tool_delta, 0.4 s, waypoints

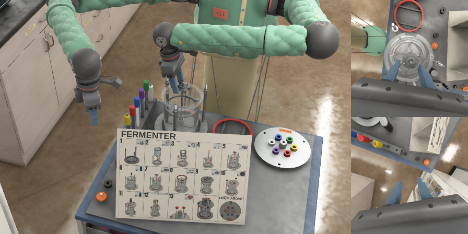R -235 1014 1083, 0 100 0, 29 0 -96, 39. L 36 1080 1326, 24 97 -8, -33 0 -94, 48. Base. Camera 1304, 2 68 73, 100 -2 0

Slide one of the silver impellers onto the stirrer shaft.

R500500500 L483499571500499500490 B500500500
